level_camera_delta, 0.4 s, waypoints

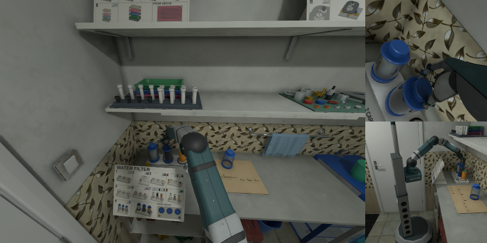R -123 651 736, 0 100 0, -34 0 94, 18, tips -7 23 124, 36 68 126, 7 45 70. Base. Camera 847, 0 50 86, 100 0 0

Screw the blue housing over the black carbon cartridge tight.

R500500500500500500487t513505500i491495498m500500500 B500500500
